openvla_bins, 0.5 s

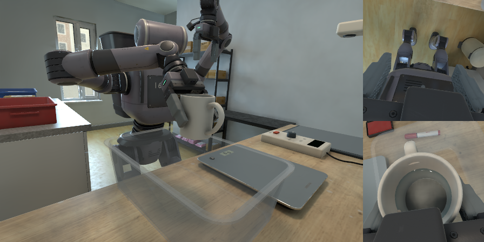R 38 -6 426, 37 84 -40, -82 9 -57, 82. L 99 -260 762, -4 97 23, -76 12 -63, 94. Camera 292, 4 -97 -23

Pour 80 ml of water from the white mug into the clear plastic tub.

130 137 136 160 133 113 195 128 128 128 128 128 128 255
